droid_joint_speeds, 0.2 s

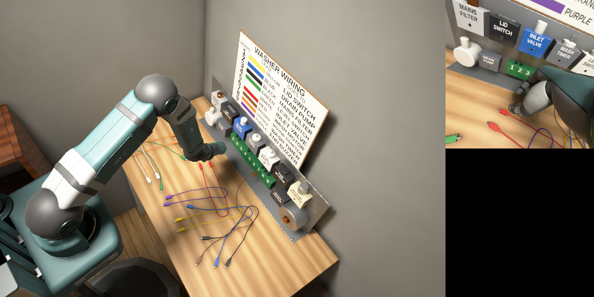R joints -6 60 107 -28 33, 625 91 116, 12 34 -93, 94 -34 0, 15, tips 15 26 125, 15 68 126, 6 43 74. Torso joints 860. Base. Camera 110 -425 1134, 44 40 -80, 73 -68 7

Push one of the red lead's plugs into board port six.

[-0.03, 0.39, -0.30, -0.07, -0.08, 0.84, 0.000, 0.000, 0.000, 0.000, 0.000, 0.000, 0.000, 0.000, 0.000, 0.000, 0.000, 0.000, 0.00]
